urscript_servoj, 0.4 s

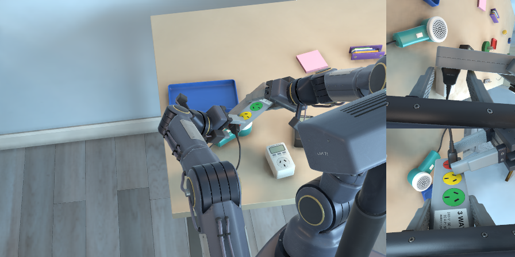R joints 22 -10 -36 131 61 31 -53, 331 -439 194, 75 0 -66, 58 46 67, 58. L joints -55 76 -20 55 63 63 156, 374 -371 138, -36 -67 -64, -49 -45 75, 53. Torso joints 539. Camera -32 503 1373, 32 -53 -79, -88 -48 -4
servoj([0.3850, -0.1779, -0.6220, 2.2794, 1.0725, 0.5344, -0.9278]) # right
rq_move(121) # right
servoj([-0.9591, 1.3351, -0.3563, 0.9635, 1.1050, 1.0954, 2.7171]) # left
rq_move(132) # left
set_torso([0.539])

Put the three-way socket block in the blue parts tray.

servoj([0.3903, -0.1688, -0.6191, 2.2685, 1.0611, 0.5454, -0.8941]) # right
rq_move(144) # right
servoj([-0.9465, 1.2787, -0.3672, 1.0090, 1.0884, 1.1159, 2.6993]) # left
rq_move(123) # left
